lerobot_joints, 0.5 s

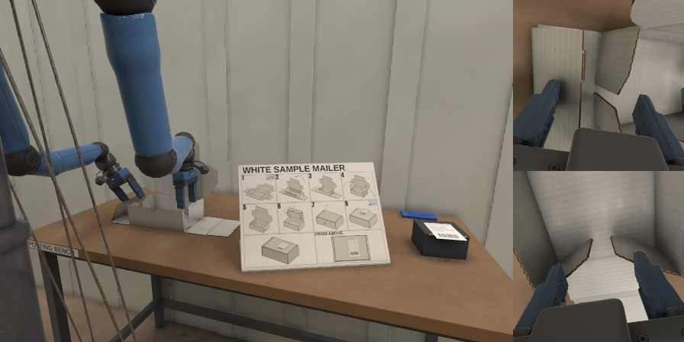R joints -15 12 85 0 -98 -72, 492 -104 939, -1 0 -100, 100 -6 -1, 72. L joints 4 6 85 28 -81 -13, 517 140 927, 20 -46 -87, -17 -89 43, 80. Torso joints 845. Base. Camera -478 -611 1296, 95 23 -22, 24 -97 -1
{"right_j1.pos": -14.8, "right_j2.pos": 11.7, "right_j3.pos": 85.3, "right_j4.pos": 0.4, "right_j5.pos": -97.7, "right_j6.pos": -71.6, "right_grip.pos": 76, "left_j1.pos": 3.7, "left_j2.pos": 5.9, "left_j3.pos": 85.3, "left_j4.pos": 28.3, "left_j5.pos": -81.1, "left_j6.pos": -12.6, "left_grip.pos": 85, "t1.pos": 844.5, "forward.pos": 0.0, "left.pos": 0.0, "turn_left.pos": 0.0}

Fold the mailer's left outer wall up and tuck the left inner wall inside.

{"right_j1.pos": -14.7, "right_j2.pos": 12.0, "right_j3.pos": 83.7, "right_j4.pos": 0.6, "right_j5.pos": -96.7, "right_j6.pos": -71.9, "right_grip.pos": 77, "left_j1.pos": 5.0, "left_j2.pos": 5.8, "left_j3.pos": 86.6, "left_j4.pos": 14.0, "left_j5.pos": -79.6, "left_j6.pos": -10.8, "left_grip.pos": 25, "t1.pos": 844.6, "forward.pos": 0.2, "left.pos": 0.2, "turn_left.pos": 0.0}
